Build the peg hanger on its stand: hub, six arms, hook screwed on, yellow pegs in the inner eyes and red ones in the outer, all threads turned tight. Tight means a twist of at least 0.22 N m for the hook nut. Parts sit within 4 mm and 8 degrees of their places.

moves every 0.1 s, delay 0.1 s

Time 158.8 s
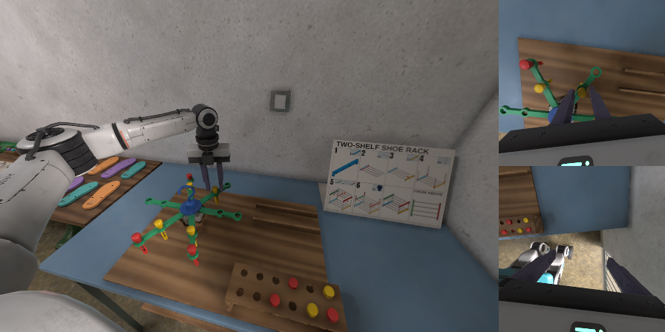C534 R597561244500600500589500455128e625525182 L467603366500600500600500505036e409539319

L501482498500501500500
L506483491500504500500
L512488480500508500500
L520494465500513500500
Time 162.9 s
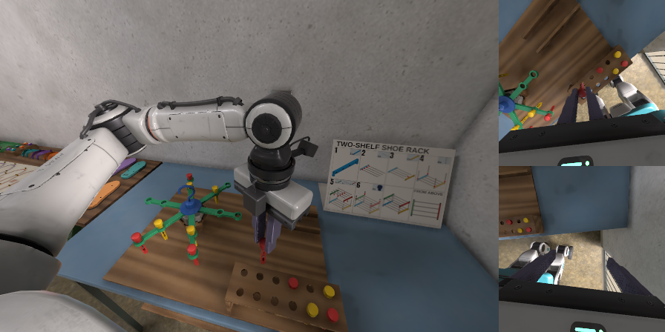C534 R597561244500600500589500455128e625525182 L504584308500600499573499432020e430530325

L476495562501480501500
L476495563501480501500
L475496563501480501500
L475496563501480501500
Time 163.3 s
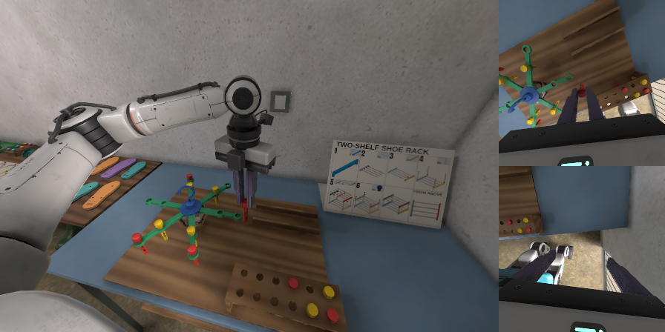C534 R597561244500600500589500455128e625525182 L494581335500600499591499458020e421531323

L476497563501480500500e498497499
L477499563502480500500e504497501
L478501560502481501500e510496502
L480504554502483501500
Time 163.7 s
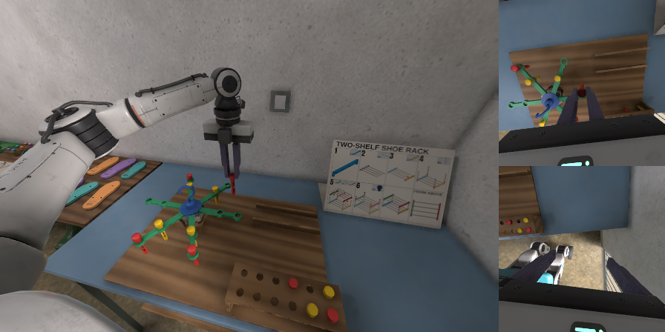C534 R597561244500600500589500455128e625525182 L482580365500600498600500490020e423530324

L485507541502487501500
L492511523501493501500
L498511510501497500500
L501508503
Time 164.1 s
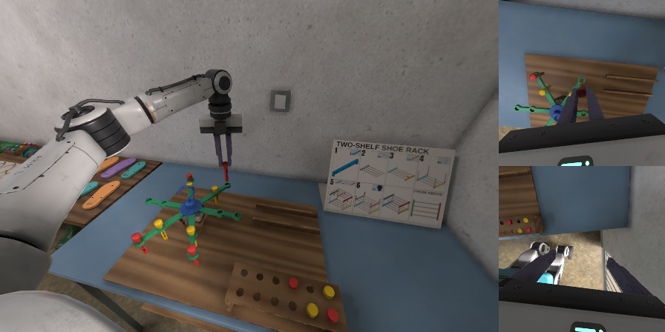C534 R597561244500600500589500455128e625525182 L477584377500600499600500504020e426531325

L501505500
hold
hold
hold
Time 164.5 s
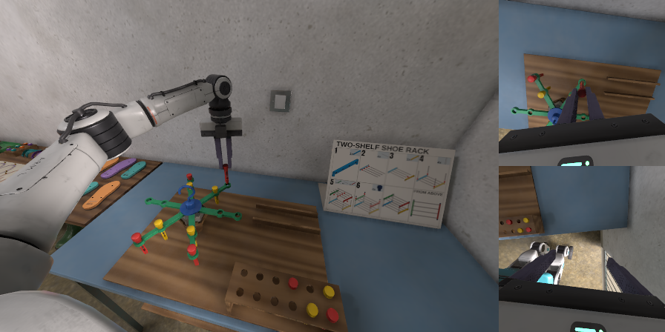C534 R597561244500600500589500455128e625525182 L477585377500600500600500504020e426532325

L501503500
L501508500
L501518500
L500527500
L499530501
